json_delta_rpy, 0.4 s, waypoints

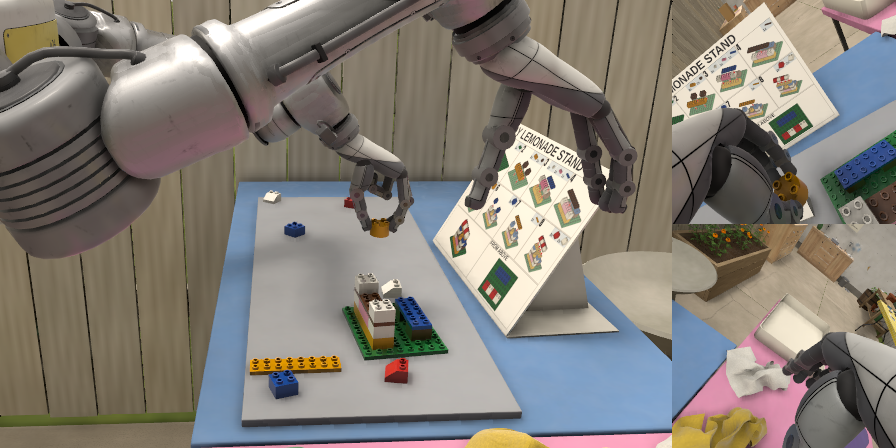R 689 -400 351, 0 0 -100, 100 0 0, 104, tips 9 -10 133, 25 112 135, 7 113 135, -11 113 131. L 611 50 163, 0 0 -100, -99 -13 0, 23, tips 16 -32 134, 25 -72 135, 6 -71 134, -11 -47 60. Base. Camera 447 -998 538, 9 94 -34, 100 -8 2

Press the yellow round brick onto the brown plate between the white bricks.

{"right": {"position": {"x": 0.0, "y": -0.3, "z": 0.0}}, "left": {"position": {"x": -14.8, "y": -87.6, "z": -43.6}, "rotation": {"roll": 0.0, "pitch": 0.2, "yaw": -0.8}, "grip": 0.08, "thumb": {"thumb_x": 1.0, "thumb_y": -32.0, "thumb_z": -13.0}, "index": {"index_x": -2.2, "index_y": 18.0, "index_z": -5.4}, "middle": {"middle_x": -0.3, "middle_y": 14.5, "middle_z": -5.9}, "ring": {"ring_x": 0.0, "ring_y": -0.1, "ring_z": 0.0}}}
